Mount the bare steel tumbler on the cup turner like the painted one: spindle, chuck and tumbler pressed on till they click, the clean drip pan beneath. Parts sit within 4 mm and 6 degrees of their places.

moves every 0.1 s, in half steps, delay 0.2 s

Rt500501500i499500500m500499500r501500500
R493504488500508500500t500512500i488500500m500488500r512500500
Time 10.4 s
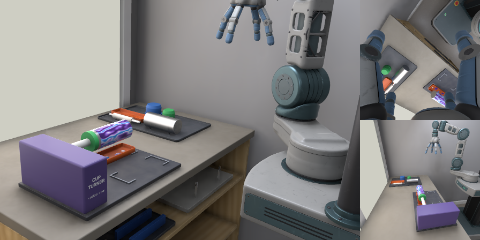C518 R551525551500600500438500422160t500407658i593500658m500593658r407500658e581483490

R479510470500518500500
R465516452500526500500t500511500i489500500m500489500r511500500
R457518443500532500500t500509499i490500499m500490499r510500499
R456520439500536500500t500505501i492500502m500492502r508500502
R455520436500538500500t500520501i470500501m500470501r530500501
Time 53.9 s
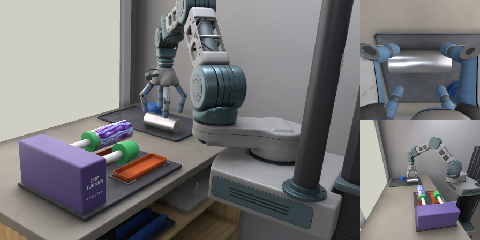C518 R488598579500600499481501598106t500438657i562500657m500563657r437500657e509504517

R501532498t500505500i495500500m500495500r505500500
R500520500t500505500i495500500m500495500r505500500
Rt500505500i495500500m500495500r505500500
Rt500505500i495500500m500495500r505500500
R500500500t500505500i495500500m500495500r505500500
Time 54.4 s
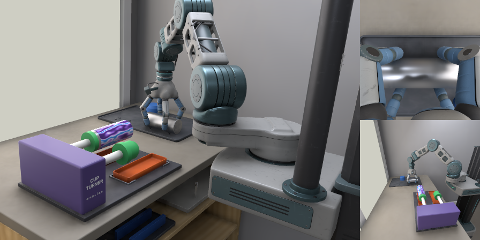C518 R487609579500600500481500598089t500446657i555500657m500555657r445500657e508507520

Rt500501500i499500500m500499500r501500500
Rt500515497i477500495m500477495r523500495
Rt500529491i456500484m500456484r544500484
Rt500540484i443500471m500443471r558500471
Ri445500472
R501494498t500537485
R502470492500498500500
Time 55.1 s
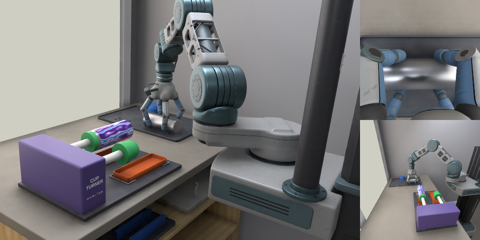C518 R487609579500600500481500598078t500452656i548500657m500549657r450500657e508508520

R503444480500494500500
R505430456500474500500
R506432431500454500500
R506448413501444498500
R507464403501442498500
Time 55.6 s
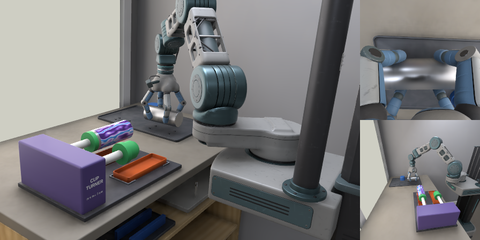C518 R488600574499600500473500596077t500453656i548500657m500549657r450500657e509502513

R507476396499442498500
R505484394498444499500
R505492394498444499500
R503498393499442498500
R501502395499442498500
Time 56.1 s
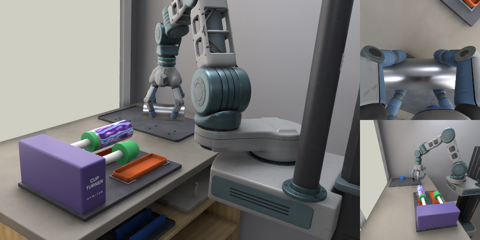C518 R490590549499600501428499570077t500453656i548500657m500549657r450500657e514490489

R499504394499444498500
R498508396500444500500
R495510395500444500500
R490514396499444498500
R485516401499446498500
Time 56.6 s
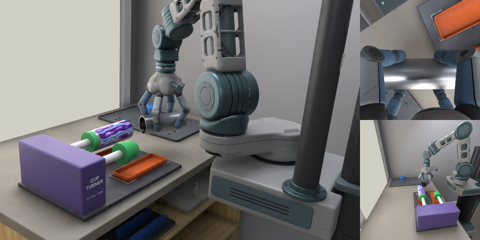C518 R490591520499600501403499523077t500453656i548500657m500549657r451500657e520486468

R481514416498460499500
R479510439500478500500
R486506467500490500500
hold
hold
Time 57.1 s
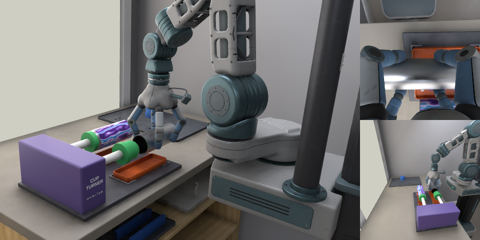C518 R486595497500600501401500483077t500453656i548500657m500549657r451500657e524484455

hold
hold
R492500492498502501500
R486498482496504501500t500536486m499445471
R482498475498502501500m499445471
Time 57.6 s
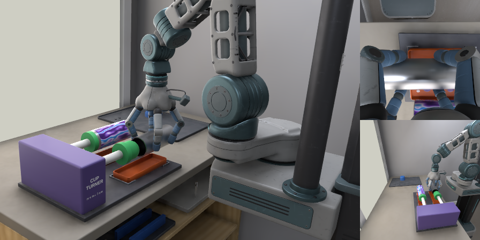C518 R485595495500600500402500482077t500453656i548500657m500549657r451500657e524484455

R479500470m499445471r556501471
R478500467m499445471r556501471e500506484
R478498467i446501472m499445471r556501471
R478498467i446501472m498445471r555501471
R479500472i447501472m498445471r555501471
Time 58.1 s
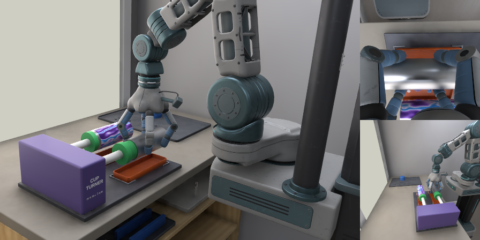C518 R480595488499600499401499483077t500453656i548500657m500549657r450500657e524485453

R483500477i447501472m498445471r555501471
R485498479i447501472m498445471r556501471
R485500479
R484500481
R486498484
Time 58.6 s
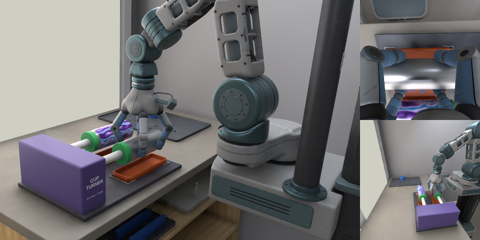C518 R477595484500600499401500484077t500453656i548500657m500549657r450500657e523486451

hold
R487500486
R493500494
R501498504
R501498504
R500498506
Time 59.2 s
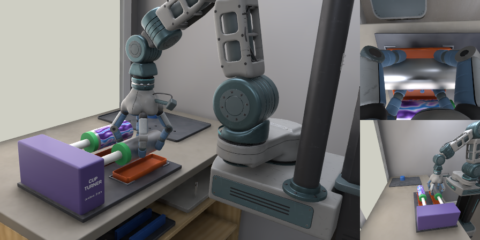C518 R477595483499600499401499484077t500453656i548500657m500549657r450500657e524485451

hold
hold
R499500502t500519495i470500491m500469491r531500491
R498500501t500499500i499500500m500501500r501500500
R498498501t500498500i502500500m500502500r498500500
R498492501t500496500i504500500m500504500r496500500
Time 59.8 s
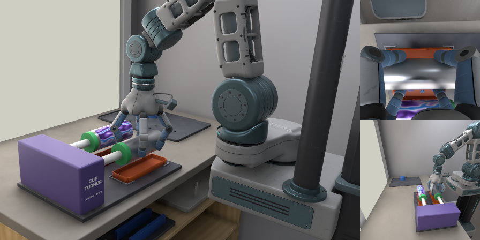C518 R477595483499600499401499484077t500453656i548500657m500549657r450500657e524485451

R498470501t500490500i510500500m500510500r490500500
R499442502t500478501i522500500m500521500r479500500
R501418504t500477500i522500499m500518500r483500500
R503406503t500488500i512500500m500510500r490500500
R503400505t500499500i502500500r498500500
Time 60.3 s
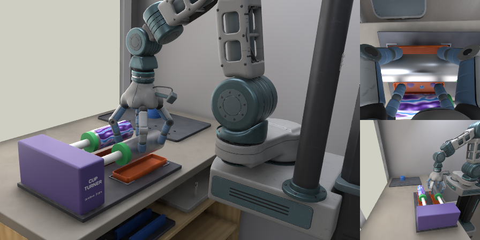C518 R477589483499600499401499483100t500440657i559500657m500560658r440500658e527484449

R503404503
R501420502
R501438502t500502500
R501466502t500501500
hold
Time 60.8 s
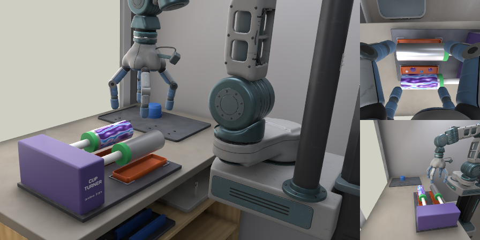C518 R477564484498600499401498483121t500429657i570500657m500570657r430500658e535484443

R500500500
R500500500
hold
hold
hold
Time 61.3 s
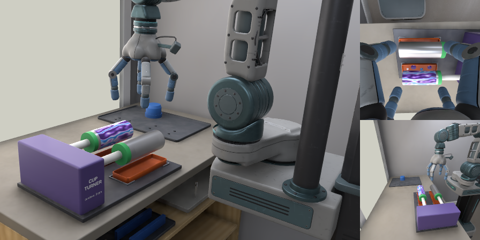C518 R477560484499600499401499483120t500430657i570500657m500570657r430500658e536484443

hold
hold
hold
hold
hold
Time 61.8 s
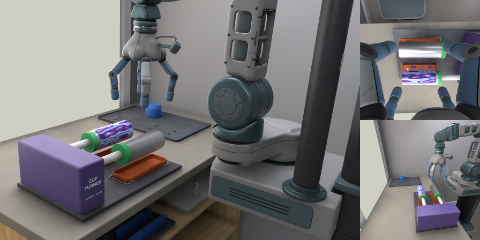C518 R477560484499600499401499483120t500430657i570500657m500570657r430500658e536484443

done
